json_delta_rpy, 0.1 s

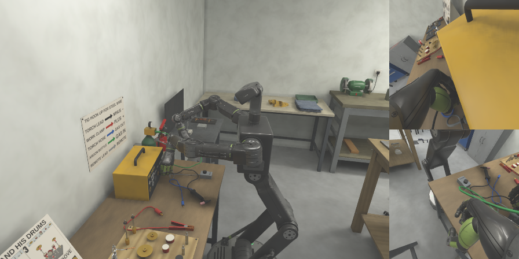R 415 -322 116, -18 -37 -91, -47 85 -25, 15, tips 17 26 107, 17 69 108, 6 43 74, -10 40 66, -21 39 60. L 543 -15 68, 16 0 -99, 1 -100 0, 14, tips 14 -33 123, 20 -62 127, 4 -62 125, -13 -55 122, -28 -55 110. Base. Camera 177 1378 947, 11 -92 -38, -99 -13 1

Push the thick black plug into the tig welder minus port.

{"right": {"position": {"x": -0.5, "y": 0.3, "z": 0.3}}, "left": {"position": {"x": 2.9, "y": 0.3, "z": 0.0}, "grip": 0.01}, "base": {"forward": -0.4, "left": 0.1, "turn_left": 0.0}}
